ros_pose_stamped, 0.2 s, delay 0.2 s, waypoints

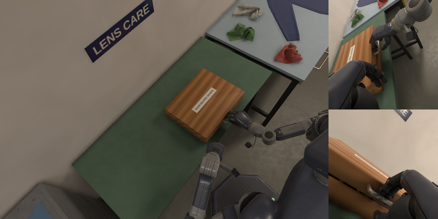R 442 -162 61, 66 3 -75, 75 2 66, 18, tips 15 29 124, 24 64 125, 6 61 123, -9 41 66, -21 39 60. L 324 88 170, 0 -1 -100, -42 91 0, 52, tips 15 -13 125, 24 -80 125, 6 -80 125, -10 -40 66, -21 -39 59. Base. Camera 193 391 1224, 42 -24 -87, -65 -75 -11
right_pose: {position: {x: 0.4415, y: -0.1620, z: 0.0608}, orientation: {x: 0.652, y: 0.673, z: 0.254, w: 0.241}}
right_gripper: {position: 0.0184}
right_thumb: {thumb_x: 0.0147, thumb_y: 0.0295, thumb_z: 0.1244}
right_index: {index_x: 0.0238, index_y: 0.0644, index_z: 0.1251}
right_middle: {middle_x: 0.0057, middle_y: 0.0614, middle_z: 0.1228}
right_ring: {ring_x: -0.0095, ring_y: 0.0405, ring_z: 0.0658}
right_little: {little_x: -0.0215, little_y: 0.0391, little_z: 0.0596}
left_pose: {position: {x: 0.3238, y: 0.0884, z: 0.1702}, orientation: {x: 0.217, y: -0.976, z: 0.002, w: 0.002}}
left_gripper: {position: 0.0517}
left_thumb: {thumb_x: 0.0148, thumb_y: -0.0134, thumb_z: 0.1246}
left_index: {index_x: 0.0238, index_y: -0.0802, index_z: 0.1253}
left_middle: {middle_x: 0.0063, middle_y: -0.0801, middle_z: 0.1251}
left_ring: {ring_x: -0.0100, ring_y: -0.0402, ring_z: 0.0661}
left_little: {little_x: -0.0211, little_y: -0.0391, little_z: 0.0593}
base: {forward: 0.0000, left: 0.0000, turn_left: 0.000}

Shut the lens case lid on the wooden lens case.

right_pose: {position: {x: 0.4429, y: -0.1622, z: 0.0630}, orientation: {x: 0.654, y: 0.672, z: 0.249, w: 0.244}}
right_gripper: {position: 0.0262}
right_thumb: {thumb_x: 0.0148, thumb_y: 0.0293, thumb_z: 0.1243}
right_index: {index_x: 0.0237, index_y: 0.0646, index_z: 0.1251}
right_middle: {middle_x: 0.0067, middle_y: 0.0764, middle_z: 0.1268}
right_ring: {ring_x: -0.0095, ring_y: 0.0405, ring_z: 0.0659}
right_little: {little_x: -0.0214, little_y: 0.0395, little_z: 0.0587}
left_pose: {position: {x: 0.3245, y: 0.0888, z: 0.1703}, orientation: {x: 0.212, y: -0.977, z: 0.001, w: 0.003}}
left_gripper: {position: 0.0514}
left_thumb: {thumb_x: 0.0149, thumb_y: -0.0137, thumb_z: 0.1245}
left_index: {index_x: 0.0238, index_y: -0.0796, index_z: 0.1253}
left_middle: {middle_x: 0.0063, middle_y: -0.0799, middle_z: 0.1251}
left_ring: {ring_x: -0.0100, ring_y: -0.0406, ring_z: 0.0659}
left_little: {little_x: -0.0216, little_y: -0.0391, little_z: 0.0596}
base: {forward: 0.0002, left: 0.0001, turn_left: 0.000}
